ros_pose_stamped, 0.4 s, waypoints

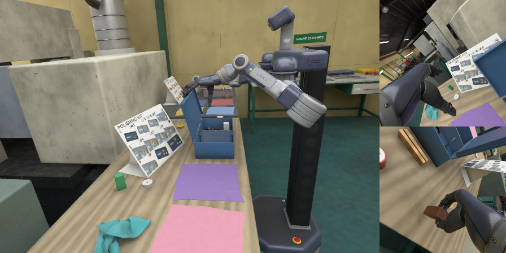R 619 -401 109, 30 -18 -94, -9 97 -22, 26, tips 15 25 124, 24 66 125, 7 67 125, -10 42 57, -22 41 52. L 460 329 373, 42 1 -91, -91 -1 -42, 96, tips 15 12 123, 21 -106 124, 4 -106 125, -13 -107 122, -28 -104 102. Base. Camera 310 1266 603, 19 -92 -35, -98 -18 -8
right_pose: {position: {x: 0.6195, y: -0.4006, z: 0.1086}, orientation: {x: -0.059, y: 0.982, z: -0.103, w: 0.148}}
right_gripper: {position: 0.0261}
right_thumb: {thumb_x: 0.0151, thumb_y: 0.0253, thumb_z: 0.1241}
right_index: {index_x: 0.0241, index_y: 0.0662, index_z: 0.1253}
right_middle: {middle_x: 0.0066, middle_y: 0.0666, middle_z: 0.1248}
right_ring: {ring_x: -0.0103, ring_y: 0.0416, ring_z: 0.0569}
right_little: {little_x: -0.0216, little_y: 0.0409, little_z: 0.0519}
left_pose: {position: {x: 0.4599, y: 0.3292, z: 0.3725}, orientation: {x: -0.694, y: 0.686, z: -0.152, w: 0.155}}
left_gripper: {position: 0.0960}
left_thumb: {thumb_x: 0.0151, thumb_y: 0.0120, thumb_z: 0.1231}
left_index: {index_x: 0.0211, index_y: -0.1057, index_z: 0.1242}
left_middle: {middle_x: 0.0040, middle_y: -0.1062, middle_z: 0.1253}
left_ring: {ring_x: -0.0125, ring_y: -0.1069, ring_z: 0.1215}
left_little: {little_x: -0.0281, little_y: -0.1044, little_z: 0.1022}
base: {forward: 0.0000, left: 0.0000, turn_left: 0.000}

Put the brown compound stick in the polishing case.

right_pose: {position: {x: 0.5760, y: -0.3828, z: 0.1467}, orientation: {x: -0.043, y: 0.983, z: -0.106, w: 0.146}}
right_gripper: {position: 0.0112}
right_thumb: {thumb_x: 0.0161, thumb_y: 0.0426, thumb_z: 0.1194}
right_index: {index_x: 0.0227, index_y: 0.0562, index_z: 0.1225}
right_middle: {middle_x: 0.0061, middle_y: 0.0604, middle_z: 0.1228}
right_ring: {ring_x: -0.0105, ring_y: 0.0419, ring_z: 0.0567}
right_little: {little_x: -0.0212, little_y: 0.0409, little_z: 0.0517}
left_pose: {position: {x: 0.4596, y: 0.3294, z: 0.3726}, orientation: {x: -0.694, y: 0.686, z: -0.152, w: 0.155}}
base: {forward: -0.0001, left: 0.0002, turn_left: 0.000}
